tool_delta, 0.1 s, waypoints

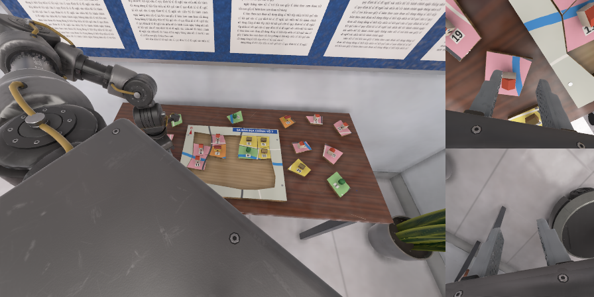R 607 587 -122, 0 100 1, -69 1 -73, 44. L -220 626 383, 0 100 -1, 61 -1 -79, 44. Base. Head 40 57. Camera 1470, 0 84 54, 100 0 0

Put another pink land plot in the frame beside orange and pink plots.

R500500501500500500500 L484488500501501487500 B501500500 E497499
